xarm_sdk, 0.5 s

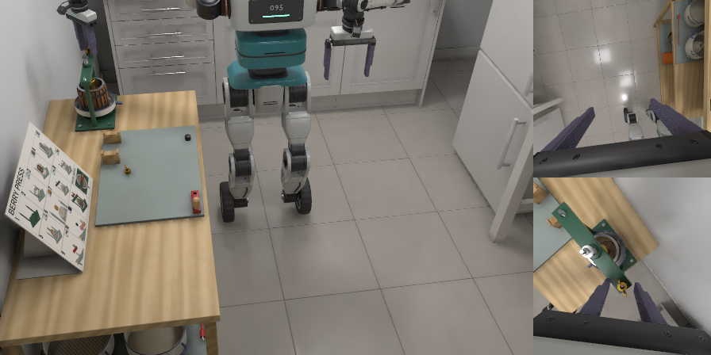R 19 -713 235, 0 0 -100, -74 -68 0, 55. L 492 181 335, 0 0 -100, 0 -100 0, 128. Base. Camera 2125 -373 1354, -74 13 -66, 16 99 1
right.set_servo_cartesian([19.1, -713.4, 235.0, 179.9, 0.0, -47.4])
right.set_gripper_position(362)
left.set_servo_cartesian([491.9, 181.3, 334.7, 180.0, -0.1, 0.0])
left.set_gripper_position(850)
base.move(0.0, 0.0, 0.0)

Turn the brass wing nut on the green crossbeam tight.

right.set_servo_cartesian([19.2, -713.4, 235.1, 179.9, 0.0, -47.6])
right.set_gripper_position(54)
left.set_servo_cartesian([491.9, 181.2, 334.6, 180.0, -0.1, 0.0])
